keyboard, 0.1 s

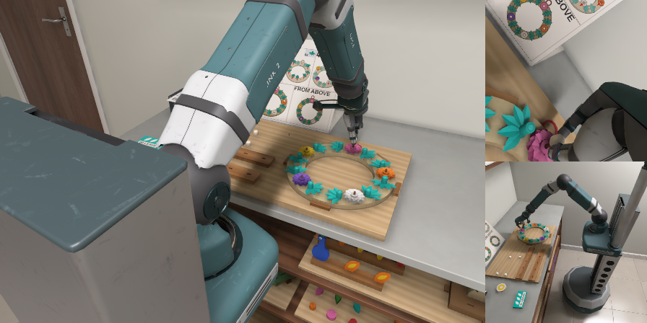R 307 516 879, 15 99 -7, 42 0 91, 3, tips 15 35 125, 15 61 126, 7 44 65. Base. Camera 595, -2 56 83, 100 3 0

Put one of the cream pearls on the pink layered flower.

> f2 x3
